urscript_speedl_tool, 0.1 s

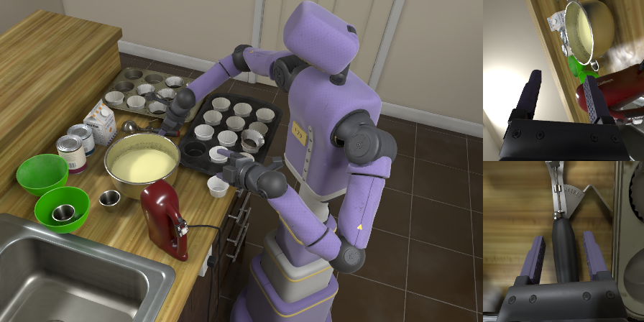R -204 1026 1178, -49 87 10, 19 0 98, 46. L 3 792 798, -62 36 69, 2 89 -45, 51. Camera 1042, 4 70 71, 100 -6 0

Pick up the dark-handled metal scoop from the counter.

speedl(in_tool([0.006, -0.016, -0.015, 0.00, 0.00, 0.00]), a=5) # right
rq_move(234) # right
speedl(in_tool([-0.004, -0.027, 0.044, -0.21, 0.03, 0.72]), a=5) # left
rq_move(64) # left
